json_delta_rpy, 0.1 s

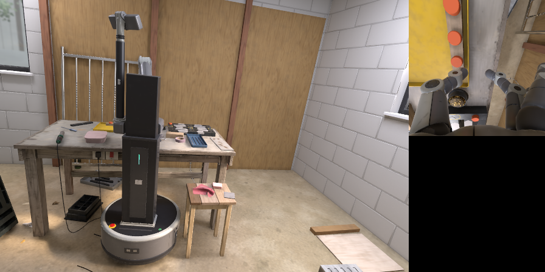R 651 142 85, 3 0 -100, 99 15 3, 38, tips 0 -32 176, 30 125 157, 0 29 178, -30 124 157. Base. Camera -1557 -324 600, 96 -6 -28, -3 -99 11

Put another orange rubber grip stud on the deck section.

{"arm": {"position": {"x": -7.3, "y": 22.4, "z": 0.5}}}
